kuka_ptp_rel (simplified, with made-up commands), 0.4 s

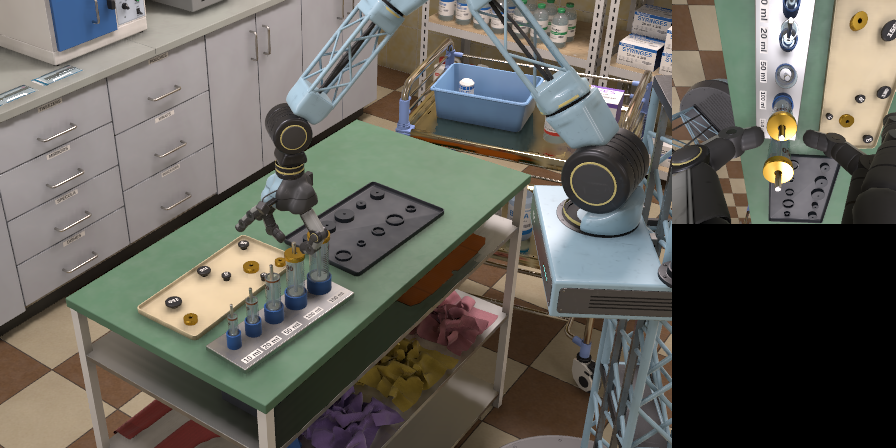R joints 29 38 32 110 -30 41 56, 681 -46 175, 0 0 -100, 82 -57 0, 47, tips 0 -36 159, 30 124 157, 0 34 161, -30 124 157. Torso joints 626. Camera 464 1643 1300, 6 -84 -53, -100 -7 0

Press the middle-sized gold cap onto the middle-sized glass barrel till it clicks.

PTP_REL {A1 5.79, A2 5.97, A3 4.96, A4 -7.48, A5 -5.81, A6 5.41, A7 -23.82}
GRIP(42.5)
SET_thumb({thumb_x 0.0, thumb_y -0.9, thumb_z 0.7})
SET_middle({middle_x 0.0, middle_y -1.6, middle_z -0.3})
